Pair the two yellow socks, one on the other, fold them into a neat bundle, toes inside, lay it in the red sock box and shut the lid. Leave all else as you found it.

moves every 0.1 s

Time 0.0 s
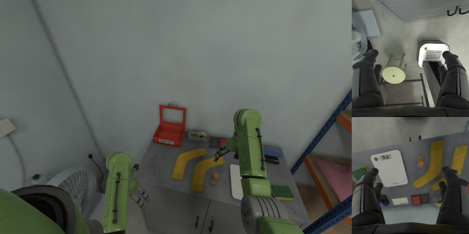C536 R566648363500600500408500538126t518426647i518574647m482574647r482426647e558613291 L448677336500600500592500462126t518574647i518426647m482426647r482574647e458630261 E522536

R500499498 L500499499
B501502496
B505509485
B511517470
L499501501 B516525456
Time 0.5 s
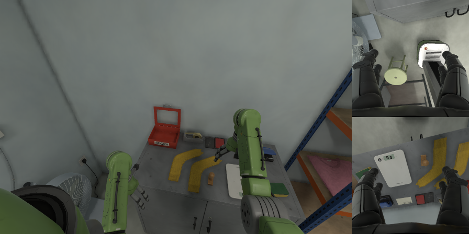C536 R566647363500600500408500538126t518426647i518574647m482574647r482426647e557613293 L448677337500600501592500462126t518574647i518426647m482426647r482574647e457630261 E522536

B520532445
B523537437
B526539430
B527540428
R502499497 B526540429
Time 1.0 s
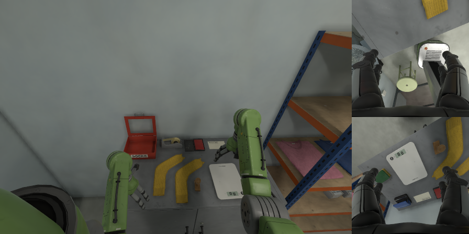C536 R567648363500600500408500538126t518426647i518574647m482574647r482426647e559613290 L448677336500600500592500462126t518574647i518426647m482426647r482574647e460630258 E522536

B524537434
B522533440
B518528451
B513520464
B507512478
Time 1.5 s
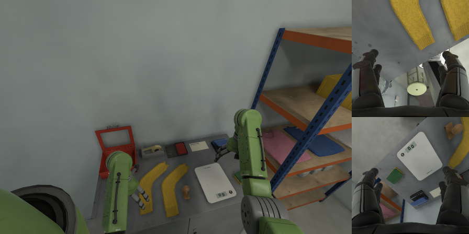C536 R567648362500600500408500538126t518426647i518574647m482574647r482426647e559613289 L449677335500600500592500462126t518574647i518426647m482426647r482574647e459630258 E522536

B504506492
B508507500
B516512501
B519514500
B514510500
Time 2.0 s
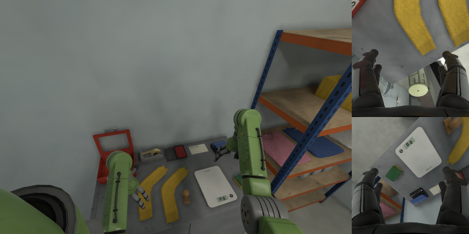C536 R566648363500600500408500538126t518426647i518574647m482574647r482426647e558613291 L448677337500600500592500462126t518574647i518426647m482426647r482574647e458630262 E522536

hold
hold
hold
hold
hold
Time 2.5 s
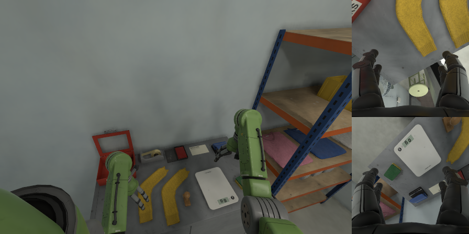C536 R567647363500600500408500538126t518426647i518574647m482574647r482426647e558613292 L448676336500600501592500462126t518574647i518426647m482426647r482574647e458630262 E522536

hold
hold
hold
hold
hold
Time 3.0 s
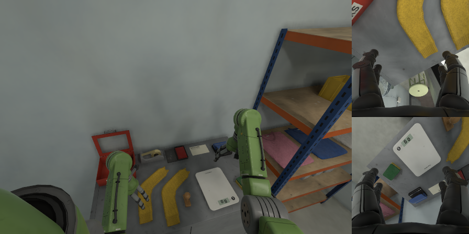C536 R567648362500600500408500538126t518426647i518574647m482574647r482426647e558613290 L448677336500600500592500462126t518574647i518426647m482426647r482574647e458630260 E522536

L501498496 E507510
E525534
E545561
E556576
E551569
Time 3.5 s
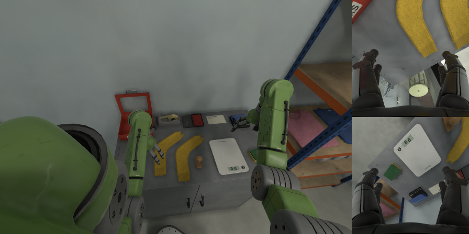C550 R590643351500600500416500554126t518426647i518574647m482574647r482426647e569608282 L468672347500600500584500446126t518574647i518426647m482426647r482574647e465625271 E533550

E533545
hold
hold
hold
hold
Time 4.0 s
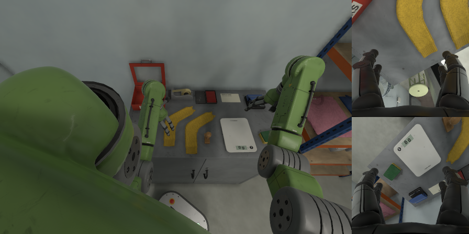C557 R599641345500600500421500561126t518426647i518574647m482574647r482426647e573606278 L478670351500600500579500439126t518574647i518426647m482426647r482574647e468623276 E537557

hold
hold
L501498497500504500500t500496500i500504500m500504500r500496500
L503498494500510500500t500490500i500510500m500510500r500490500
L506497491500518500500t500488500i500512500m500512500r500488500
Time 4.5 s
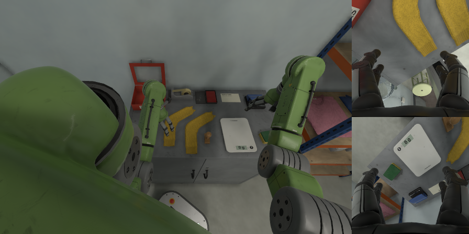C557 R599641345500600500421500561126t518426647i518574647m482574647r482426647e573606278 L479670349500600500572500431117t518567647i518433647m482433647r482567647e468623275 E538557

L508497489500525500500t500490500i500511500m500511500r500489500
L509496488500529500500t500493500i500511500m500511500r500489500
L509497487500530500500t500495500i500511500m500511500r500489500e499507494
L509500487500530500500t500495500i500511500m500511500r500489500e499510494
L510506486499528500500t500494500i500511500m500511500r500489500
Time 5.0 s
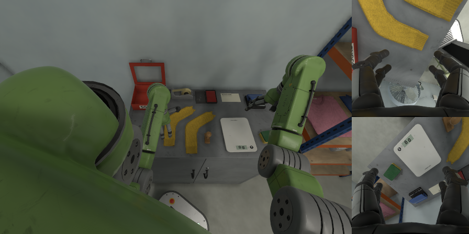C557 R599640345500600500421500561126t518426647i518574647m482574647r482426647e573605278 L484669343500600501526501403089t518555647i518450647m482450647r482550647e467625271 E538557

L510519486499523500500t500493500i500511500m500511500r500489500
L509532486500516500500t500492500i500511500m500511500r500489500
L509537488500511499500t500491500i500512500m500512500r500488500
L508537489500508499500t500491500i500512500m500512500r500488500
L506529491500505500500t500491500i500512500m500512500r500488500
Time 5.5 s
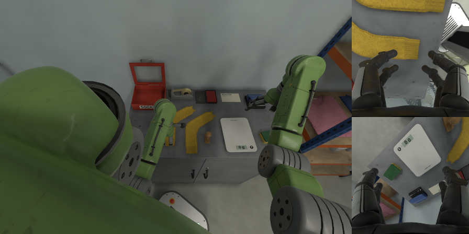C557 R599640345500600500421500561126t518426647i518574647m482574647r482426647e573605278 L489686337500600499501499400059t518542647i518467647m482467647r482533647e466632265 E538557

L504520493501503500500t500491500i500512500m500512500r500488500
L502509496t500488500i500506500m500506500r500494500
Lt500488500i500505500m500505500r500495500
Li500502500m500502500r500498500
Lt500495498i500511497m500511497r500489497
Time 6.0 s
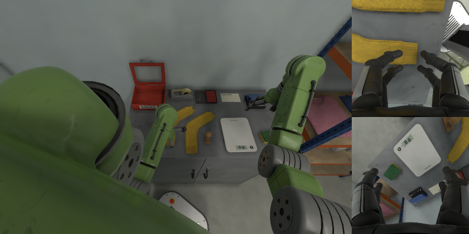C557 R599640345500600500421500561126t518426647i518574647m482574647r482426647e573605278 L490690336500600500499500400034t518527647i518477647m482477647r482523647e465633263 E538557

Lt500497500i500501500m500501500r500499500
Lt500495499i500505499m500505499r500495499
Lt500490498i500509497m500509497r500491497
L500499498t500499500i500497500m500497500r500503500
Li500494501m500494501r500506501
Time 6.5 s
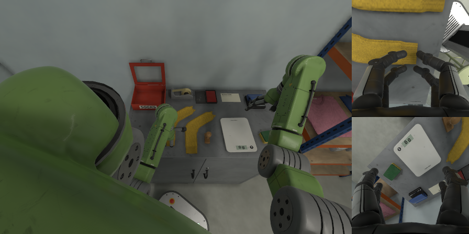C557 R599640345500600500421500561126t518426647i518574647m482574647r482426647e573605278 L490690336500600500499500400021t518520646i518483645m482483645r482517645e465633263 E538557

hold
Li500496501m500496501r500504501
hold
L500501499500501500500
L500503500
L500504501
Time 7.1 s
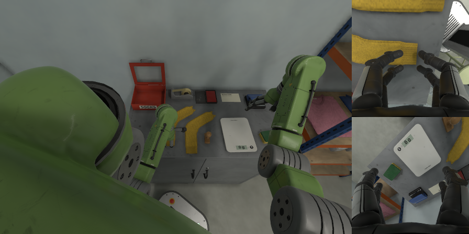C557 R599640345500600500421500561126t518426647i518574647m482574647r482426647e573605278 L490690336500600500498500400029t518523646i518477646m482477646r482523646e465633263 E538557

L500504501
L500505500
L500505500
L501504501
L501504501
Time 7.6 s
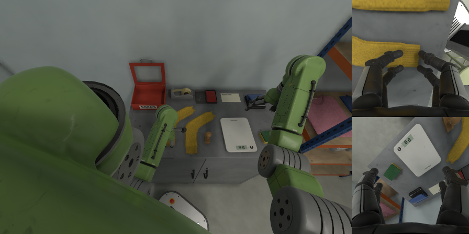C557 R599640345500600500421500561126t518426647i518574647m482574647r482426647e573605278 L490693337500600500498500400029t518523646i518477646m482477646r482523646e465634264 E538557

L500505500500501500500
L500505500
L500504500
L500504500
L500505499
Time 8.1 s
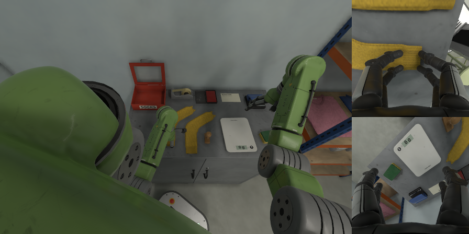C557 R599640345500600500421500561126t518426647i518574647m482574647r482426647e573605278 L490696338500600500497500400029t518523646i518477646m482477646r482523646e465635265 E538557

L500505499
L500505499
L500506498
L500499498
Li500499501
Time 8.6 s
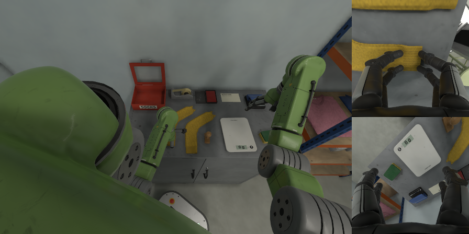C557 R599640345500600500421500561126t518426647i518574647m482574647r482426647e573605279 L490697338500600500497500400029t518523646i518477646m482477646r482523646e465635265 E538557

Lr500501501
hold
hold
hold
L499501498
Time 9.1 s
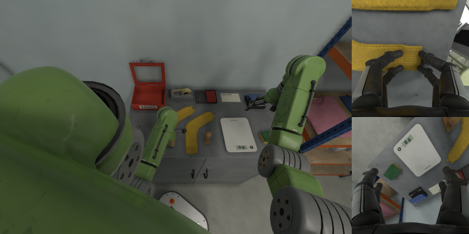C557 R599640345500600500421500561126t518426647i518574647m482574647r482426647e573605278 L490697338500600500497500400030t518523646i518477647m482477646r482523647e465635265 E538557

L499502499t500498500i500503500m500502500r500497500
Lt500496500i500505500m500504500r500495500
Lt500496500i500505500m500504500
Lt500496500i500505500m500504500r500495500
Lt500496500i500505500m500504500r500496500
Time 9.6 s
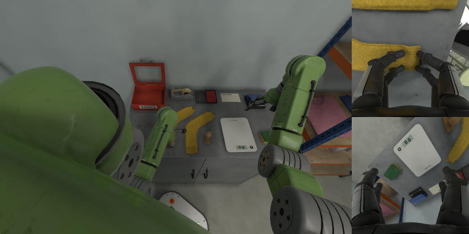C557 R599640345500600500421500561126t518426647i518574647m482574647r482426647e573605278 L490697338500600500497500400020t518519646i518482646m482481646r482518646e465635265 E538557

Lt500496500i500505500m500504500r500496500
Lt500496500i500505500m500504500r500496500
Lt500496500i500504500m500504500r500496500
Lt500496500i500504500m500504500r500496500
Lt500496500i500504500m500504500
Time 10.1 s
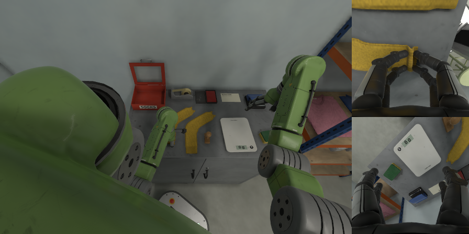C557 R599640345500600500421500561126t518426647i518574647m482574647r482426647e573605278 L490697338500600500497500400007t518512646i518489646m482487646r482512646e465635265 E538557

Lt500496500i500504500m500504500r500497500
Lt500496500i500504500m500504500r500496500
Lt500496500i500504500m500504500
L500502498499500500500t500495500i500505500m500505500r500496500
Lt500495500i500506500m500505500r500496500
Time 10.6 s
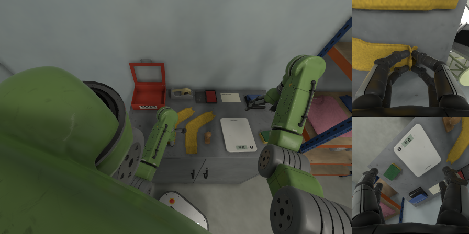C557 R599640345500600500421500561126t518426647i518574647m482574647r482426647e573605278 L490697338500600500497500400001t518508647i518491647m482491647r482508646e465635265 E538557

Lt500496500i500501500m500506500r500496501
Lt500499499i500501499m500507499r500495500
Lm500508499r500493500
Lt500492497i500510496m500510496r500491496
Lt500483492i500523489m500522488r500479488
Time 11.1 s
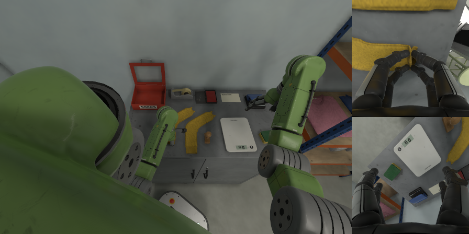C557 R599640345500600500421500561126t518426647i518574647m482574647r482426647e573605279 L490697339500600500497500400001t518508647i518491647m482491649r482508648e465635265 E538557

Lt500476487i500533480m500533478r500468479
L499503498t500474485i500536477m500536476r500465477
hold
hold
L499495500
L499485502
